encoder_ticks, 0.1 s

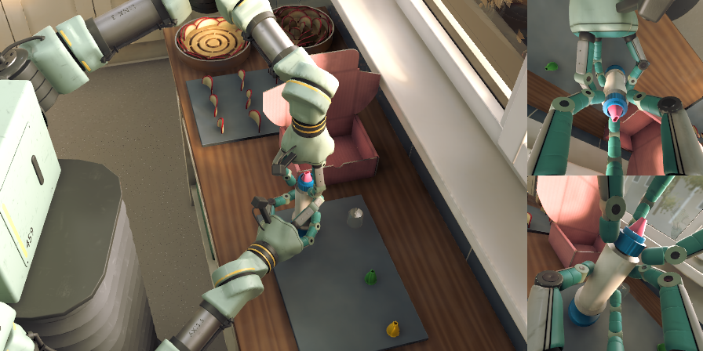R joints 29 2 -48 90 -150 24 -109, 554 189 862, 57 82 -6, 82 -57 0, 48, tips 0 -41 147, 24 14 145, -23 14 145. L joints 112 31 -120 92 -99 85 -157, 543 198 925, 3 3 -100, -99 10 -3, 40, tips 0 27 147, 22 -13 145, -26 -17 146. Torso joints 313. Base. Camera 474 -612 1839, -1 67 -74, 100 2 1
2373,2075,1503,3067,344,2318,812,48,0,-41,147,24,14,145,-23,14,145,3318,2405,678,3099,923,3018,266,40,0,27,147,22,-13,145,-26,-17,146,313,0,0,2048

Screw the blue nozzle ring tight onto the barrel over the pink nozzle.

2373,2076,1502,3066,346,2315,811,33,0,-18,140,20,0,141,-23,1,143,3305,2406,699,3090,907,3038,682,40,0,29,146,24,-13,146,-25,-15,146,313,0,0,2048
